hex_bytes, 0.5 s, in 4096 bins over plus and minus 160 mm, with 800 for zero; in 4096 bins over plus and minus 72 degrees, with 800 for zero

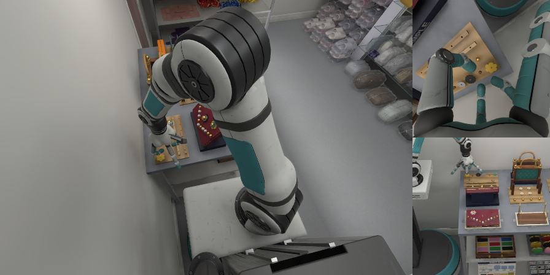R -173 724 369, 1 100 0, -97 1 -24, 40, tips 0 -28 133, 112 -36 130, 16 22 132, -17 23 132, -112 -37 130. Base. Head -12 60. Camera 824, 0 87 50, 100 0 0

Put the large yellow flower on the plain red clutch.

841A22A86800800800BF7800800800800800800800800800800800800800800800800800800800800
